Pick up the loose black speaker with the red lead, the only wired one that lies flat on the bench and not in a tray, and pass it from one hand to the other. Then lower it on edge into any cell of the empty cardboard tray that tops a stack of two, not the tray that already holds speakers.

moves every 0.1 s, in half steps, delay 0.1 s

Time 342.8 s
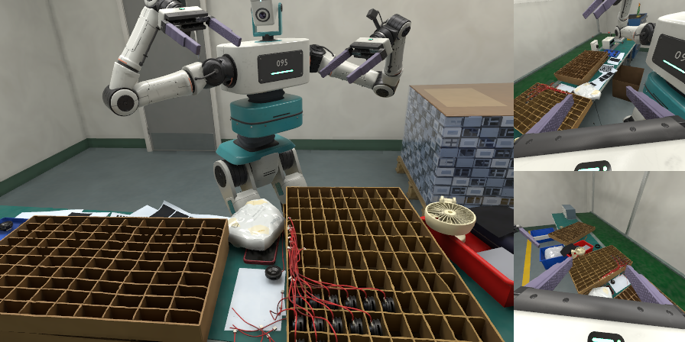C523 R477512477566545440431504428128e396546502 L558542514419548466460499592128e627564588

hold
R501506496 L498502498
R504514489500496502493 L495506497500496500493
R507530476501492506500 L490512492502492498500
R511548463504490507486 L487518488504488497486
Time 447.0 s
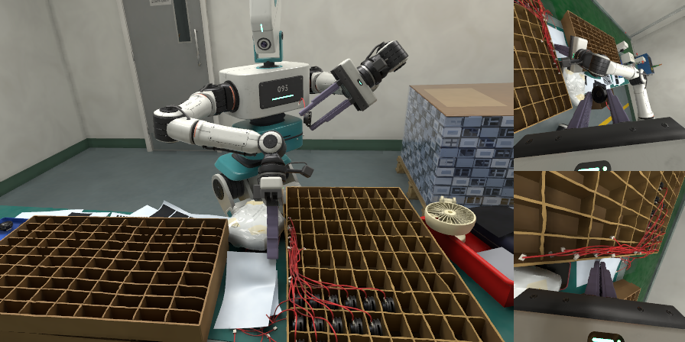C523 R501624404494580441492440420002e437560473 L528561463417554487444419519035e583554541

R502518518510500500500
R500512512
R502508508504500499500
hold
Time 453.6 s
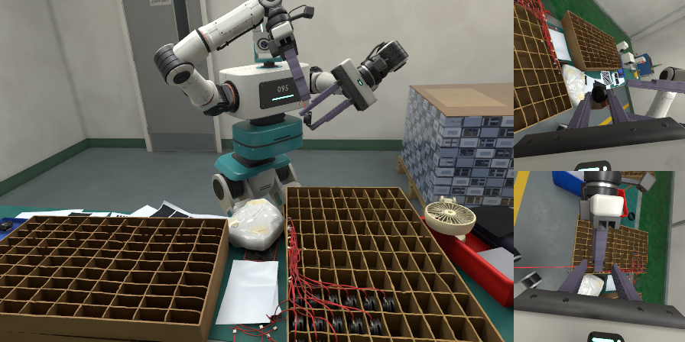C523 R530546467529587460482464409059e445522482 L528561463417554487444419519035e583554541

hold
hold
R502504498
R503510495
R506518491
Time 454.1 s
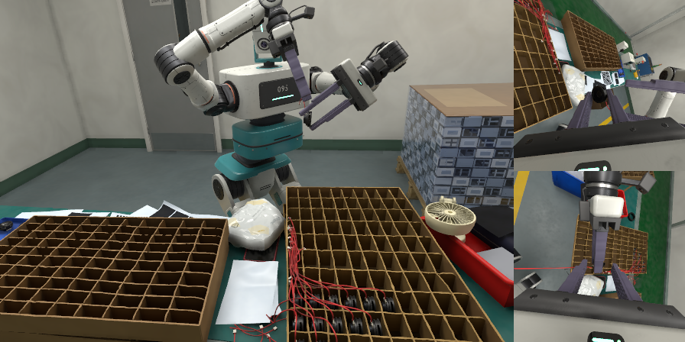C523 R531547467530587460483464409059e445523482 L528561463417554487444419519035e583554541

R510526488
R512528487498500498500
R512526487
R508524490
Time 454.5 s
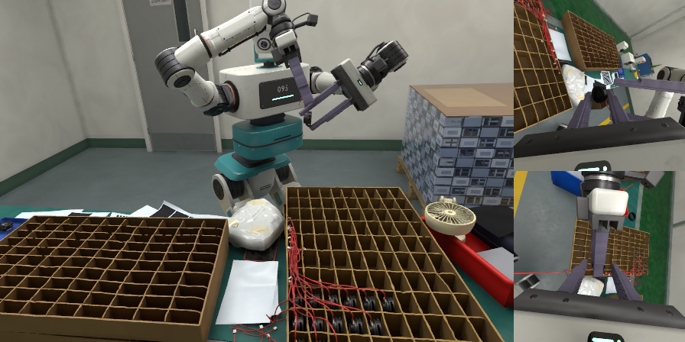C523 R533552464530586459482463409059e445525480 L529561463417554487444419519035e583554541

R506522491
R504520491
R502518491
R499514494
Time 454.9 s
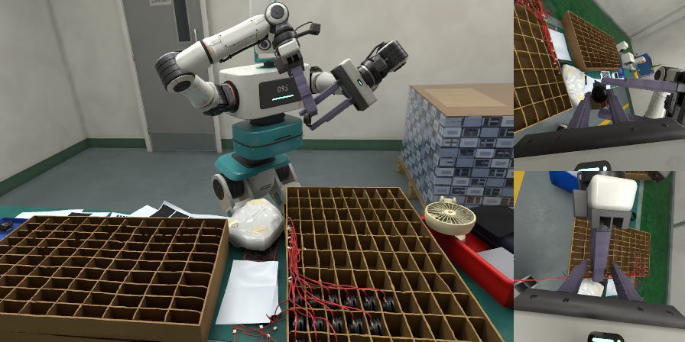C523 R534557462530586459482463409059e445527479 L528561463417554487444419519035e583554541

R497512496
R497510496
R498506498
hold
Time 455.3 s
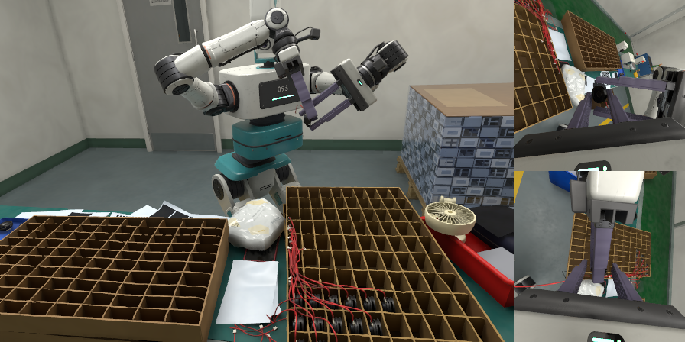C523 R533560461530586459482463409059e444529479 L529561463417554487444419519035e583554541

R500500500
R500500500500500500496
hold
R500500500500500500496
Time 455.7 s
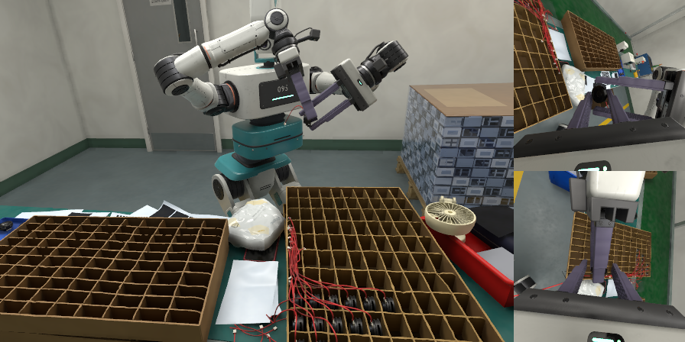C523 R533560461530586459482463409059e444529479 L528561463417554487444419519035e583554541

hold
R500500500500500500496
hold
hold
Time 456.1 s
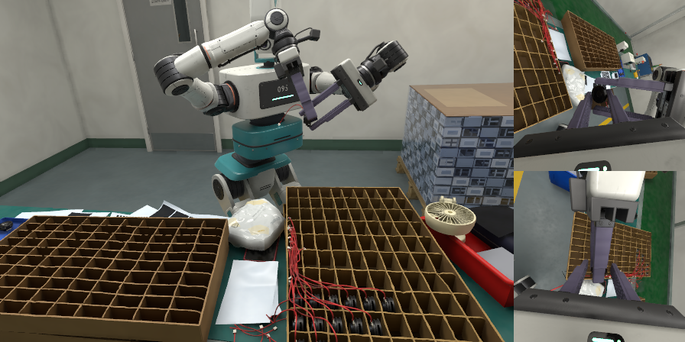C523 R533560461530586459482463409054e444529479 L528561463417554487444419519035e583554541

R500500500500500500496
hold
R500500500500500500496
hold
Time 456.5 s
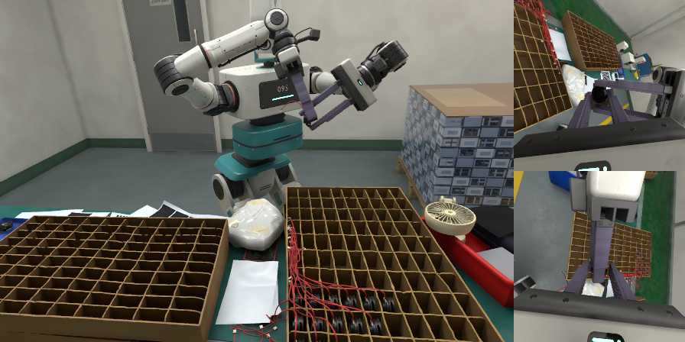C523 R533560461530586459482463409042e444529479 L528561463417554487444419519035e583554541

R500500500500500500496
hold
R500500500500500500496
hold
